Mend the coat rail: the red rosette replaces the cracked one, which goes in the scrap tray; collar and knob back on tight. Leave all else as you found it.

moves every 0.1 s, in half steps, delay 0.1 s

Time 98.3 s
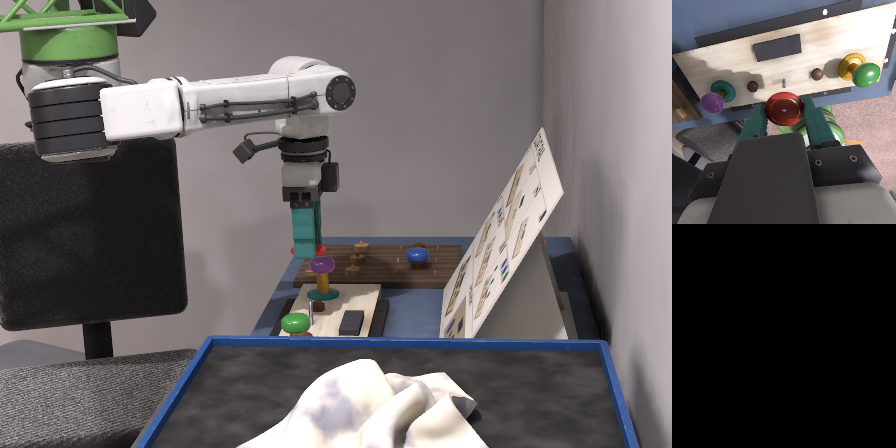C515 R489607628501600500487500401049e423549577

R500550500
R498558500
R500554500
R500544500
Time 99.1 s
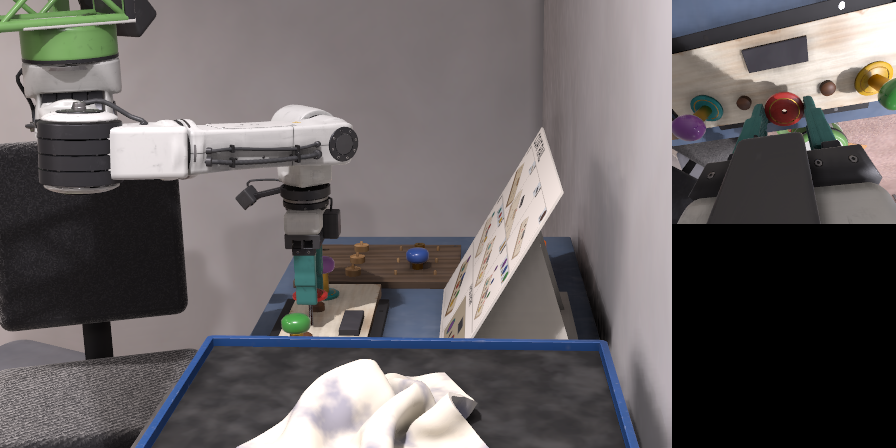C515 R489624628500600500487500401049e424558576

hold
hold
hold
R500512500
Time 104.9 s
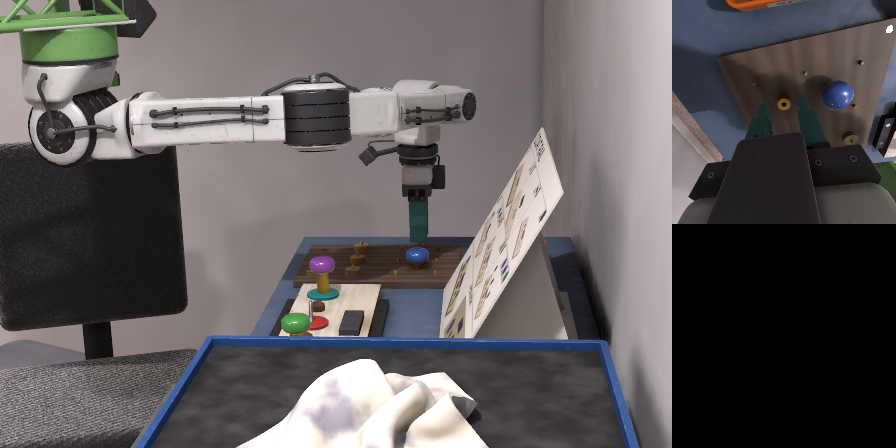C515 R534628716500600500487500401036e493561644

R500528500
R500524500
R500514500
hold
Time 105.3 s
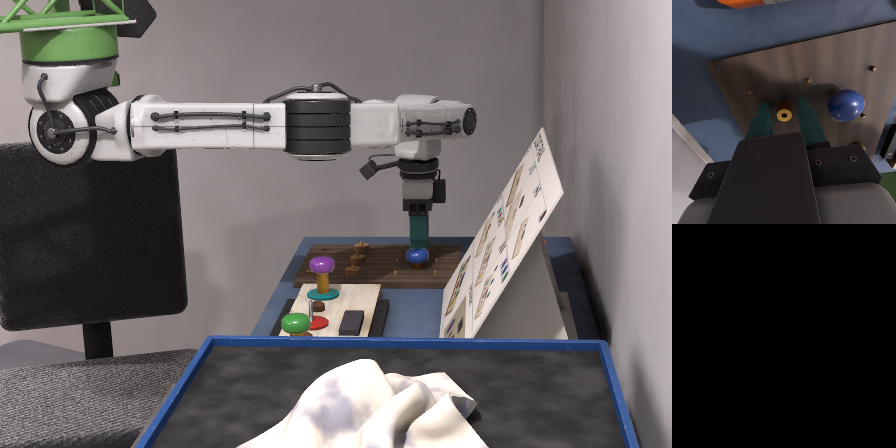C515 R534634716500600500487500401036e493565645

hold
R500498500500500500464
hold
hold
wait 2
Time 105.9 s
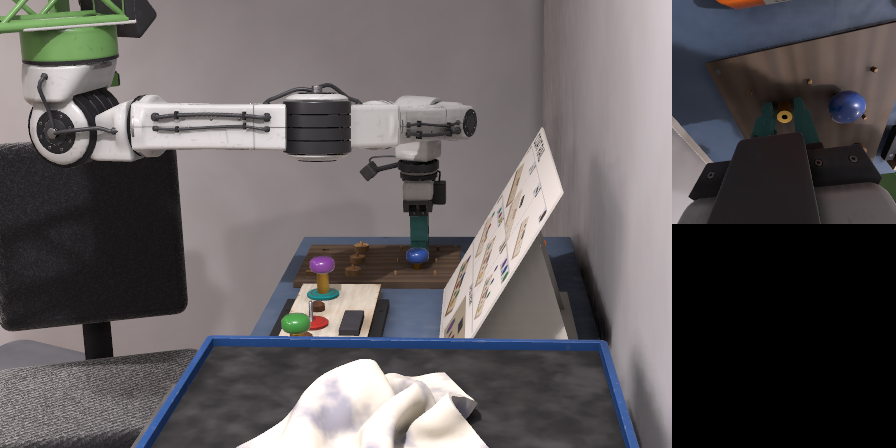C515 R534634716500600500487500401022e493565645

hold
hold
hold
R500482498
R500462498
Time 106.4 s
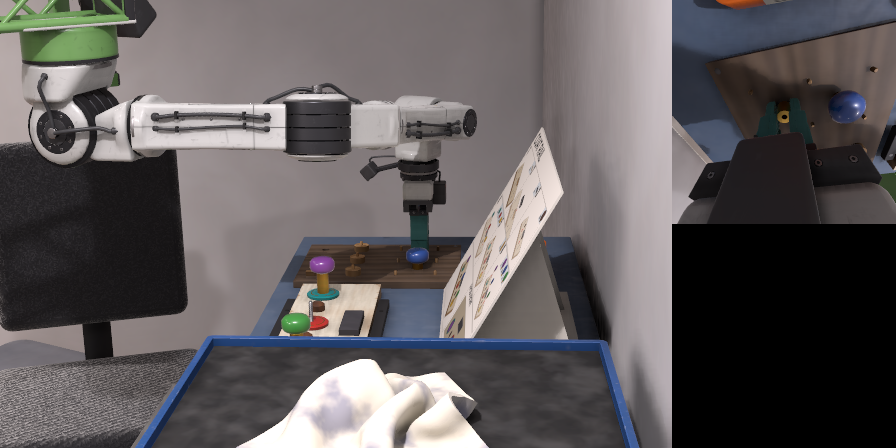C515 R534634716500600500487500401017e493565645

R498436499
R495422497
R489420480
R482434461
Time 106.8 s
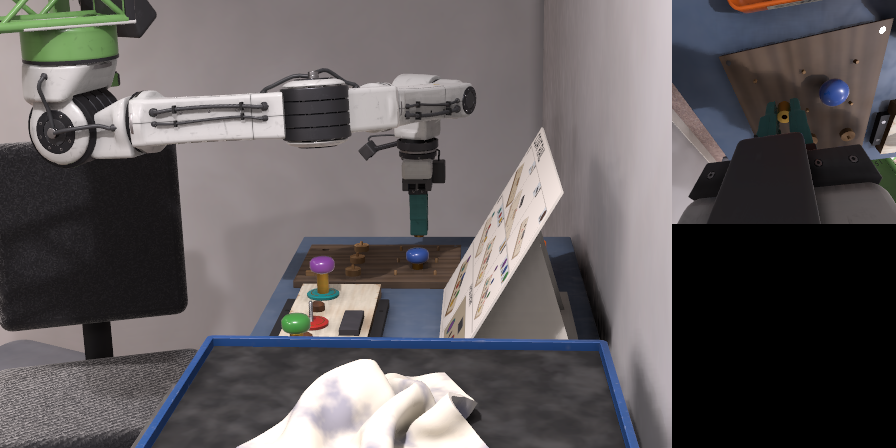C515 R533623715500600500487500401017e492559644

R469458436
R458478418
R453492405
R450498403
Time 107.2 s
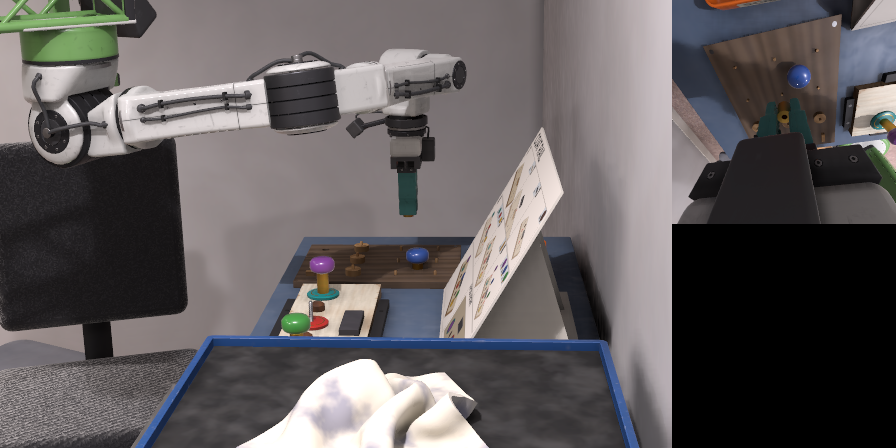C515 R527613703501600500487500401017e487552631

R450502401
R449502399
R449500399
R447500400
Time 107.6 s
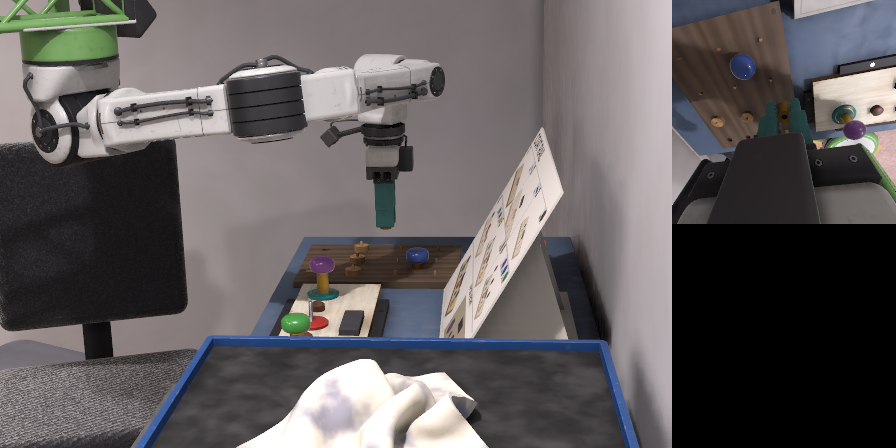C515 R517613683501600500487500401017e476551611

R449500399
R450500401
R450502401
R450502401
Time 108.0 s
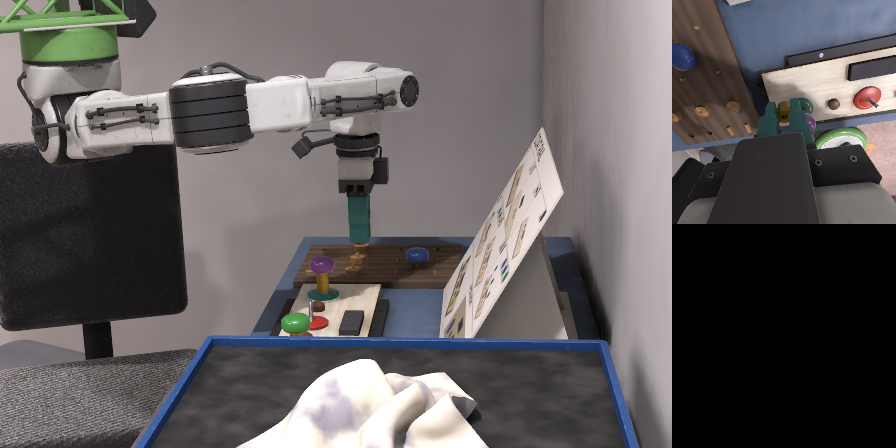C515 R506613662501600500487500401017e459551594

R449500399
R450500403
R454500411
R459500422
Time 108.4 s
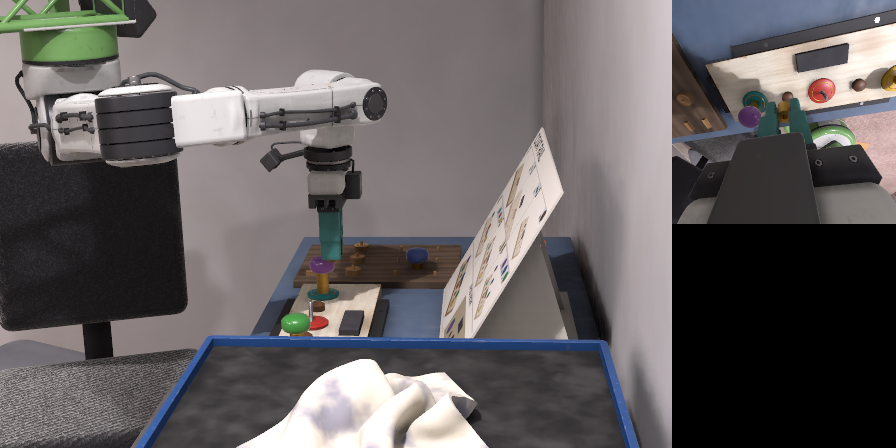C515 R495613642501600500487500401017e438552582

R469498442
R479500460
R491500480
hold
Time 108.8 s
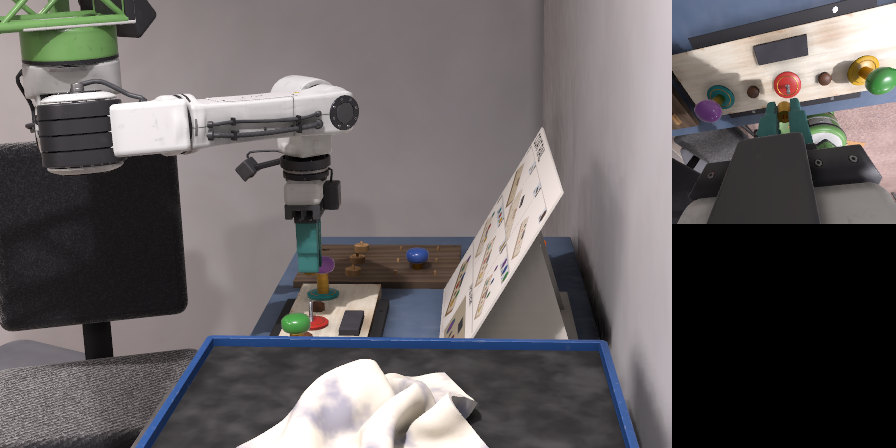C515 R489613629500600500487500401017e424553577

hold
hold
hold
R500514500
R500528500
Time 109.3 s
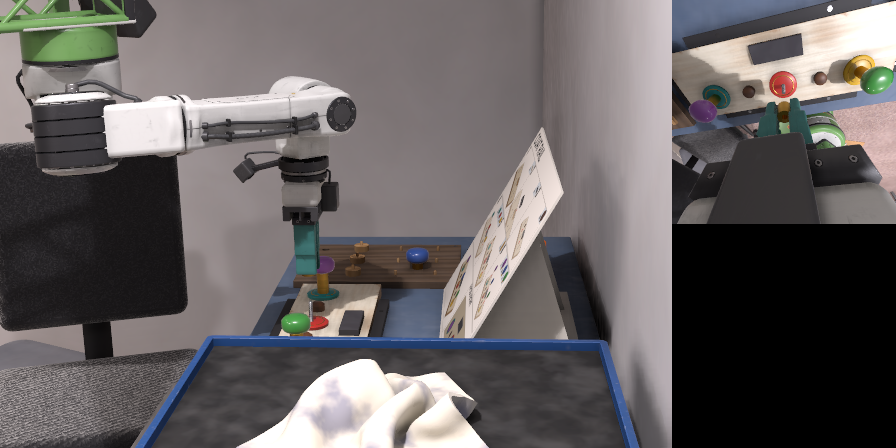C515 R488614628500600500487500401017e424553577

R502536501
R502534501
R500530500
R500524500
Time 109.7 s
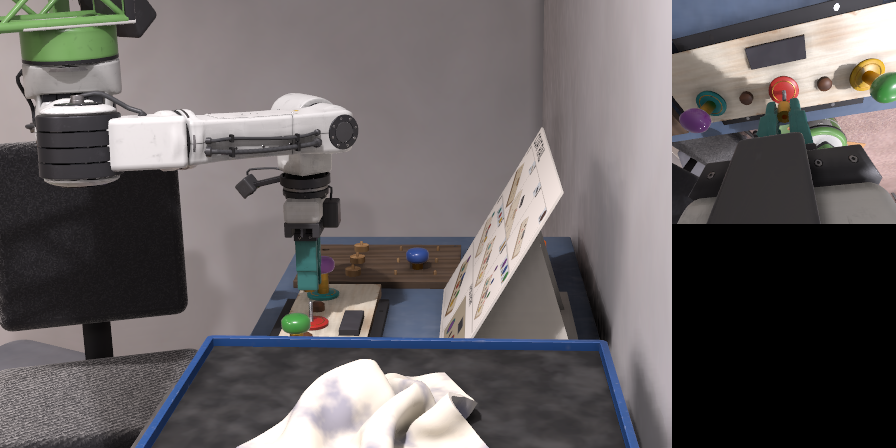C515 R489620628500600500487500401017e424556577

R500518500
R500514500
hold
hold
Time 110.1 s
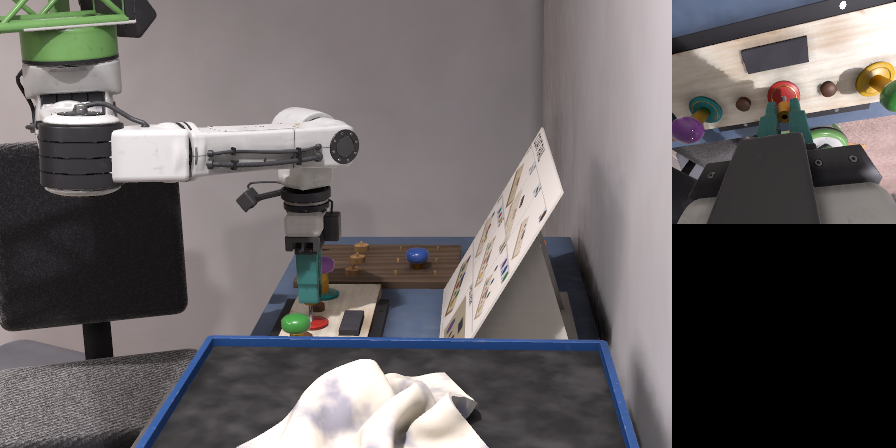C515 R489625628500600500487500401017e425559577

hold
R500508500
R500520500
R500524500
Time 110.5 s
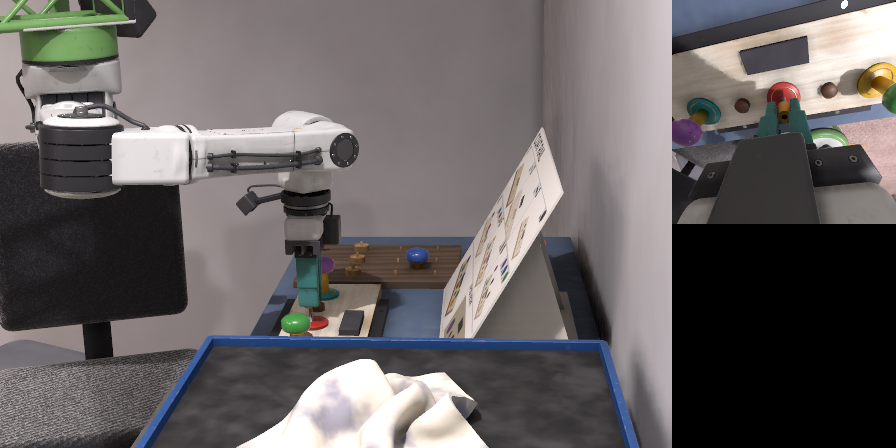C515 R489626628500600500487500401017e425559576

R500522500
R500518500
R498514500
hold
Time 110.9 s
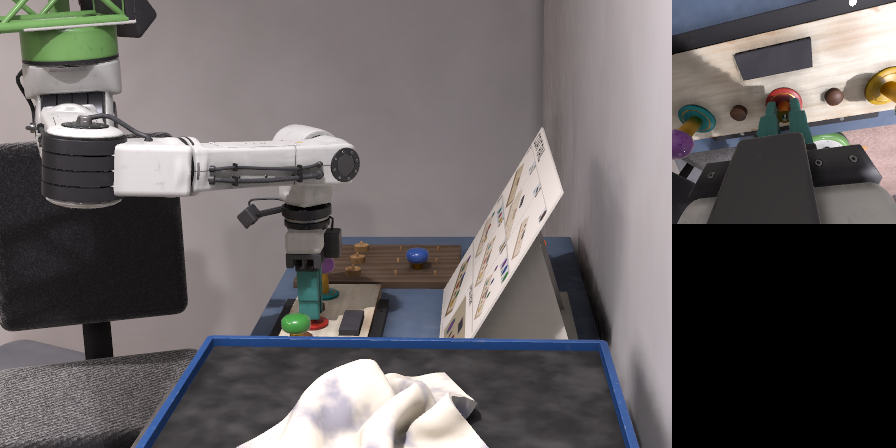C515 R489631628500600500487500401017e425562576

hold
R500502500500500500519
hold
hold
hold
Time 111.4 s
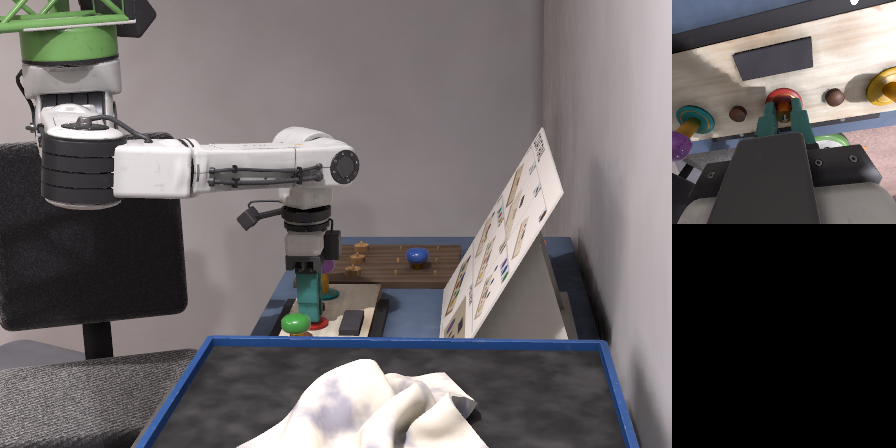C515 R489631628500600500487500401025e425563576

hold
hold
R500496500
R500482500
R500462500
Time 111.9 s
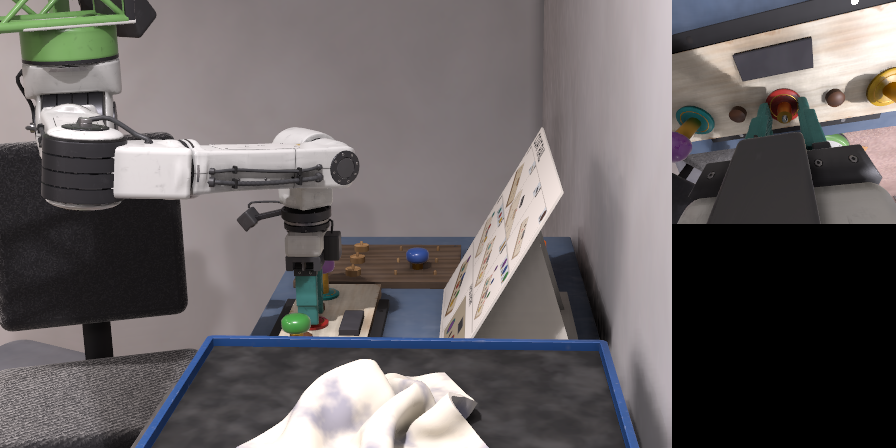C515 R489631628500600500487500401036e425563576

R500440500
R503428505
R512436522
R523454542500500500518
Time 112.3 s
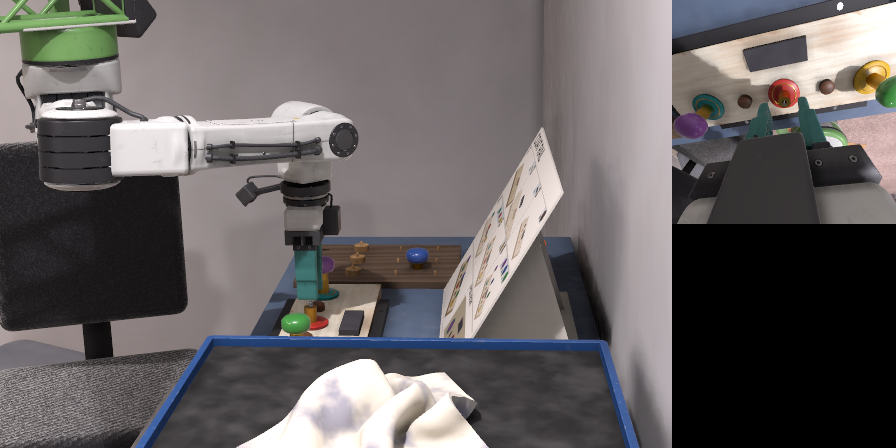C515 R489620629501600500487500401036e425556577

R537476565
R550490582
R555498593
R555500595
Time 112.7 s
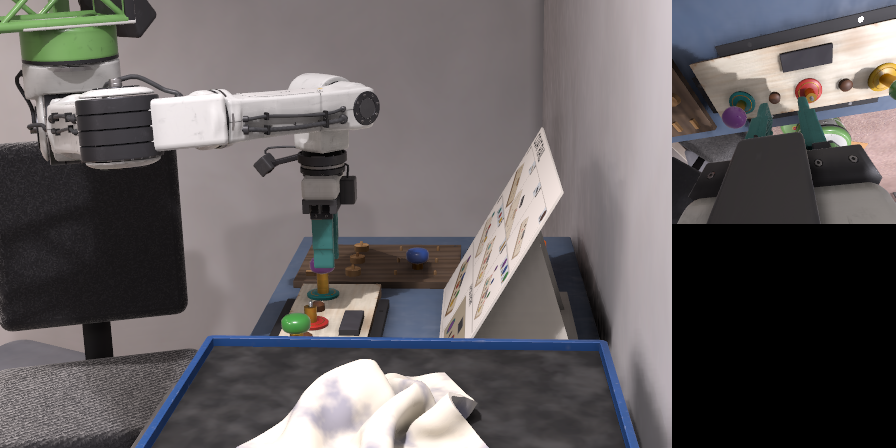C515 R496614641500600500487500401036e438552582

R557500595
R558500597
R558500597
R556500597
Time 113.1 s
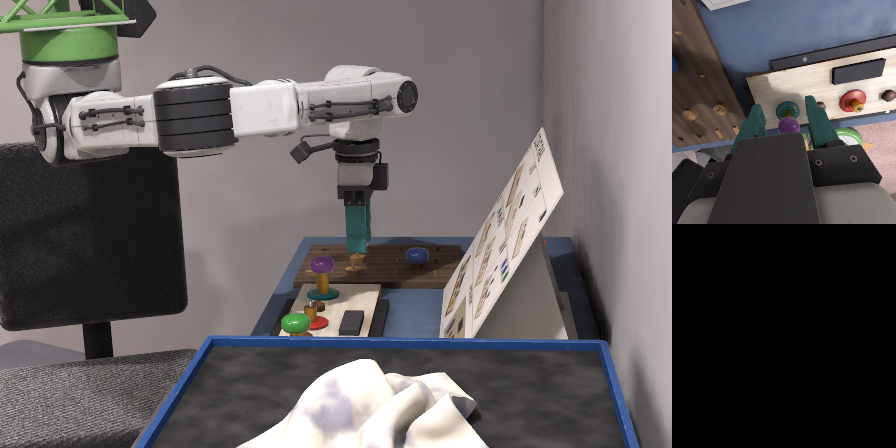C515 R508614661500600500487500401054e459552594

R555498595
R557498595
R557500595
R554506591
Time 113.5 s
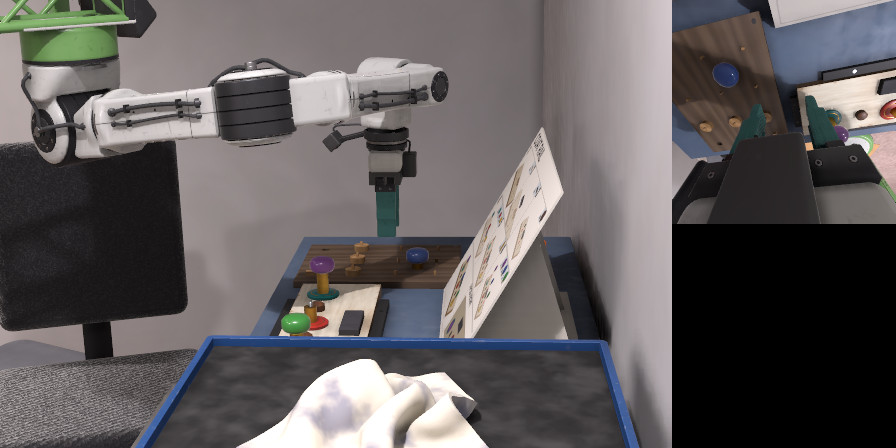C515 R520614681500600500487500401054e476552611

R544518575
R533532556
R521538532
R508536515
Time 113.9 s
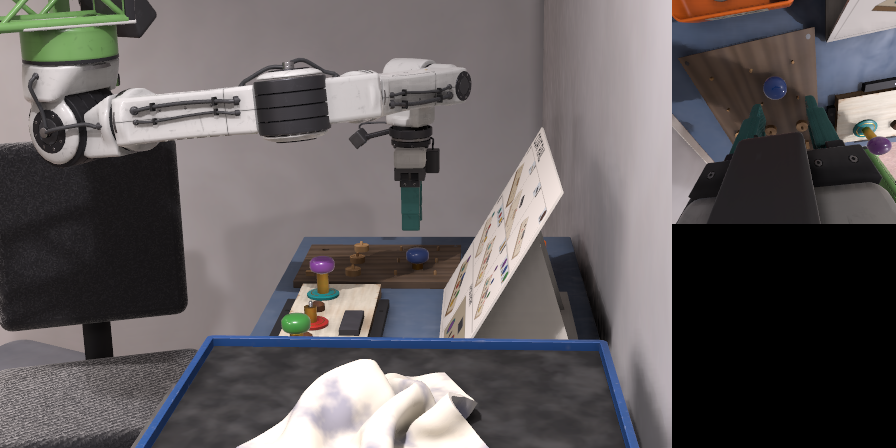C515 R530617697500600500487500401054e486555627

R502520501
hold
R500500500
hold
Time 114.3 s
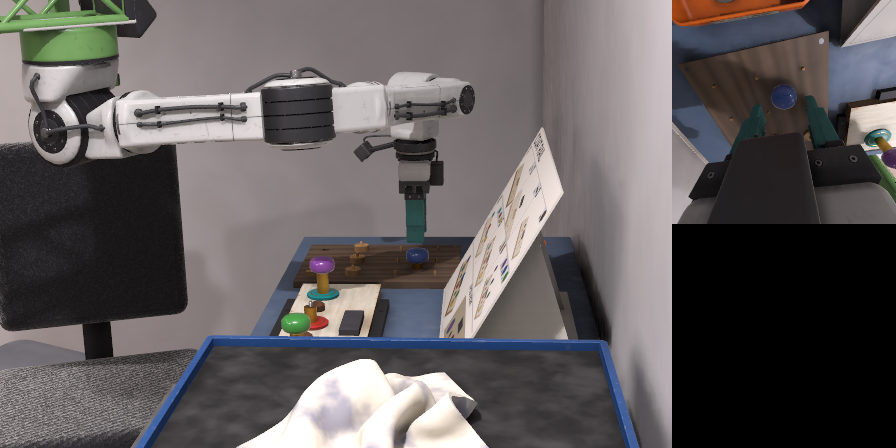C515 R531622698500600500487500401054e487557629

hold
R500516500
R500534500
R500544500
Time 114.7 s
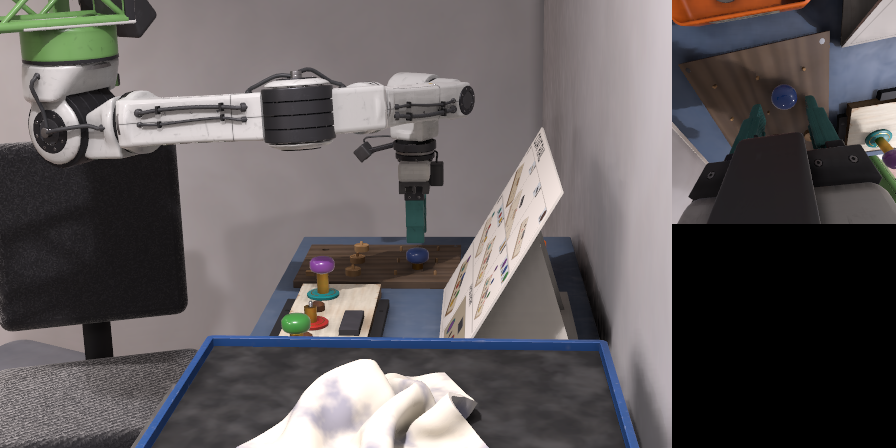C515 R531623699501600500487500401054e487558629

R502542500
R502536500
R500528500
R500514500
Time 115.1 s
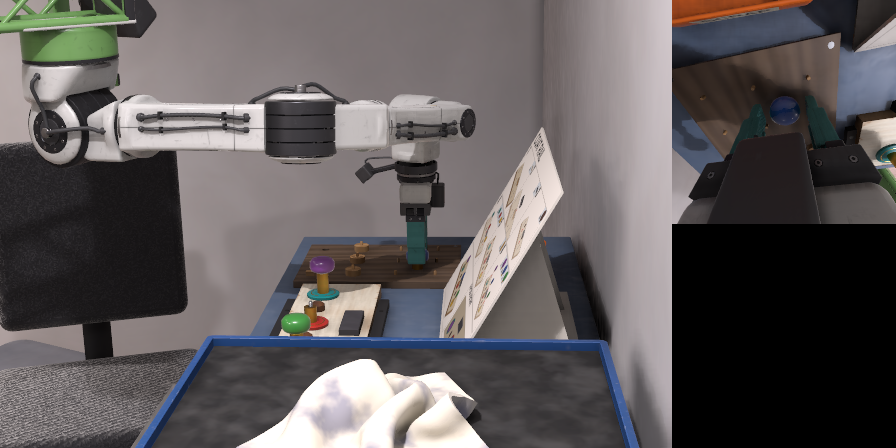C515 R532632699500600500487500401054e488563629

R500506500
hold
R500500500500500500460
R500498500500500500460
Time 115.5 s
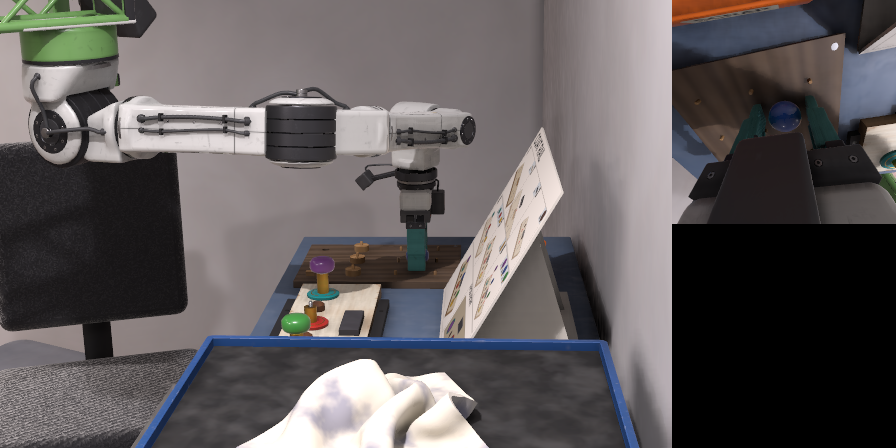C515 R532634699500600500487500401054e488564630

R498498500500500500460
hold
R500500500500500500460
R500500500500500500460
hold
